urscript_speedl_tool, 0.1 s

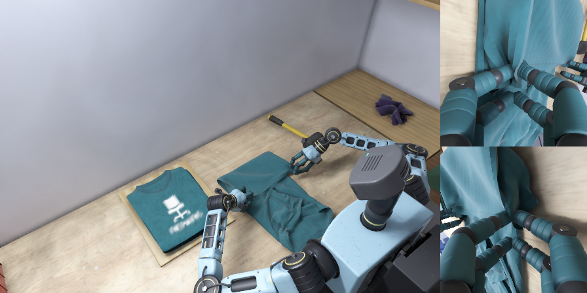R 276 1132 976, -69 68 -24, 63 73 26, 0, tips 18 -8 130, 19 7 129, -19 4 130, -19 -7 130. L 56 1128 822, 49 66 57, 43 -75 50, 0, tips 19 9 129, 19 -6 128, -19 -5 127, -19 5 127. Base. Camera 2049, -3 71 71, 100 5 0

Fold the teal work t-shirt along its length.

speedl(in_tool([0.014, 0.034, -0.028, -0.25, -0.01, -0.34]), a=5) # right
rq_move(255) # right
set_thumb([0.000, 0.000, 0.000]) # right
set_index([0.000, 0.000, 0.000]) # right
set_middle([0.000, 0.000, 0.000]) # right
set_ring([0.000, 0.000, 0.000]) # right
speedl(in_tool([-0.001, 0.047, 0.017, -0.04, 0.01, -0.23]), a=5) # left
rq_move(255) # left
set_thumb([0.000, 0.000, 0.000]) # left
set_index([0.000, 0.000, 0.000]) # left
set_middle([0.000, 0.000, 0.000]) # left
set_ring([0.000, 0.000, 0.000]) # left
set_base([0.000, 0.000, 0.00])
